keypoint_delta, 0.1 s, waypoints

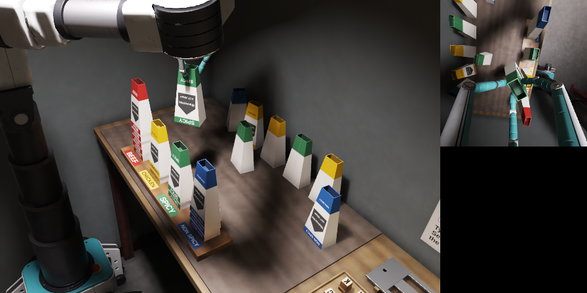R -66 427 953, -1 100 0, -98 -1 -19, 32, tips 0 -21 199, 23 13 200, -18 9 199. Base. Camera 1616, 2 58 82, 100 -3 0

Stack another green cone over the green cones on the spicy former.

R520470440484500483513500519t500504499i492495498m505500499 B500500500
